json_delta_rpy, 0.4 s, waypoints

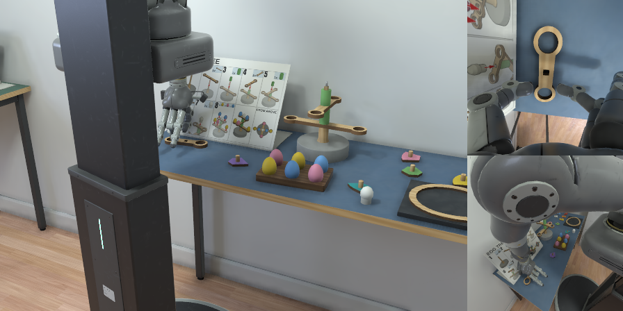R 396 313 35, 0 0 -100, -93 -37 0, 41, tips 0 -33 157, 30 124 157, 0 31 160, -30 119 162. Base. Camera -738 -926 668, 69 61 -39, 66 -75 -1

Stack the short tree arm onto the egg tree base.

{"arm": {"position": {"x": -2.2, "y": -0.9, "z": -31.9}, "rotation": {"roll": -0.1, "pitch": -0.1, "yaw": 0.0}, "thumb": {"thumb_x": 0.0, "thumb_y": -0.2, "thumb_z": 0.1}, "index": {"index_x": 0.0, "index_y": 0.5, "index_z": 0.1}, "middle": {"middle_x": 0.0, "middle_y": 0.3, "middle_z": 0.1}, "ring": {"ring_x": 0.0, "ring_y": 3.0, "ring_z": -3.0}}, "base": {"forward": 0.2, "left": 0.0, "turn_left": 0.0}}
